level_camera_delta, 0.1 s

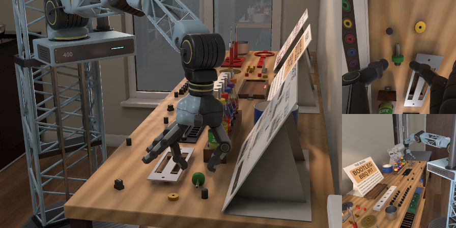R 51 483 1151, -6 100 0, -99 -6 15, 46, tips 0 -36 176, 30 122 159, 0 34 178, -30 125 157. Base. Camera 546, -1 30 96, 100 3 0

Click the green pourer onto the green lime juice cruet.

R500521499500497500499t500500500i500504496m500499500r500500500
